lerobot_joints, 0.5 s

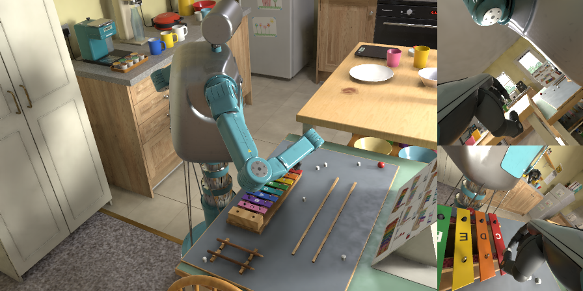R joints 24 56 -36 117 91 -74 -63, 319 -202 67, -4 5 -100, -18 98 6, 2, tips 18 34 106, 19 58 108, 6 43 68. L joints -58 5 54 127 139 -76 -98, 159 321 182, 59 -49 -64, -49 41 -76, 19, tips 16 -23 106, 17 -71 108, 7 -44 74. Torso joints 327. Base. Camera 46 -1584 1098, -1 84 -54, 99 -5 -9
{"right_j1.pos": 23.9, "right_j2.pos": 55.7, "right_j3.pos": -35.8, "right_j4.pos": 116.6, "right_j5.pos": 91.0, "right_j6.pos": -73.8, "right_j7.pos": -62.6, "right_grip.pos": 2, "right_thumb_x.pos": 18.3, "right_thumb_y.pos": 33.8, "right_thumb_z.pos": 106.2, "right_index_x.pos": 18.6, "right_index_y.pos": 57.6, "right_index_z.pos": 108.1, "right_middle_x.pos": 6.4, "right_middle_y.pos": 43.3, "right_middle_z.pos": 67.9, "left_j1.pos": -58.5, "left_j2.pos": 5.0, "left_j3.pos": 54.5, "left_j4.pos": 127.3, "left_j5.pos": 138.6, "left_j6.pos": -76.3, "left_j7.pos": -97.5, "left_grip.pos": 20, "left_thumb_x.pos": 16.4, "left_thumb_y.pos": -23.0, "left_thumb_z.pos": 106.2, "left_index_x.pos": 16.9, "left_index_y.pos": -70.7, "left_index_z.pos": 107.6, "left_middle_x.pos": 6.5, "left_middle_y.pos": -43.8, "left_middle_z.pos": 74.0, "t1.pos": 327.3, "forward.pos": 0.0, "left.pos": 0.0, "turn_left.pos": 0.0}

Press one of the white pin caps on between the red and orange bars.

{"right_j1.pos": 23.4, "right_j2.pos": 55.3, "right_j3.pos": -36.2, "right_j4.pos": 115.7, "right_j5.pos": 90.3, "right_j6.pos": -73.3, "right_j7.pos": -63.4, "right_grip.pos": 0, "right_thumb_x.pos": 18.7, "right_thumb_y.pos": 36.0, "right_thumb_z.pos": 104.9, "right_index_x.pos": 19.3, "right_index_y.pos": 53.5, "right_index_z.pos": 106.0, "right_middle_x.pos": 6.3, "right_middle_y.pos": 43.4, "right_middle_z.pos": 68.1, "left_j1.pos": -58.5, "left_j2.pos": 5.0, "left_j3.pos": 54.5, "left_j4.pos": 127.3, "left_j5.pos": 138.6, "left_j6.pos": -76.3, "left_j7.pos": -97.5, "left_grip.pos": 20, "left_thumb_x.pos": 16.3, "left_thumb_y.pos": -23.1, "left_thumb_z.pos": 106.1, "left_index_x.pos": 16.8, "left_index_y.pos": -70.7, "left_index_z.pos": 107.5, "left_middle_x.pos": 6.5, "left_middle_y.pos": -43.7, "left_middle_z.pos": 73.5, "t1.pos": 327.3, "forward.pos": 0.0, "left.pos": 0.0, "turn_left.pos": 0.0}
